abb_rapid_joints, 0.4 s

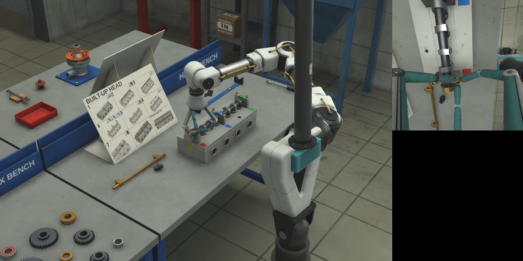R joints 113 38 -102 111 103 -85 -80, 569 -116 119, -1 0 -100, -87 49 1, 15, tips 0 -14 168, 12 7 168, -12 7 168. Torso joints 281. Base. Camera -750 1268 1388, 58 -61 -54, -73 -69 -2
MoveAbsJ [113.0,37.8,-101.8,110.7,102.8,-85.0,-79.9], vmax, fine, tool0;
g_MoveTo 15.3;
Set_thumb [0.0,-14.2,167.6];
Set_index [12.4,6.8,167.6];
Set_middle [-12.0,6.8,167.5];
Set_torso [281.1];
Set_base [0.0,0.0,0.0];

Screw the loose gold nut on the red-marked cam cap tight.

MoveAbsJ [110.4,38.3,-98.9,111.2,100.7,-86.8,-130.9], vmax, fine, tool0;
g_MoveTo 6.5;
Set_thumb [0.0,-9.2,167.6];
Set_index [7.4,4.8,167.6];
Set_middle [-8.0,4.8,167.5];
Set_torso [282.2];
Set_base [0.0,0.1,0.0];
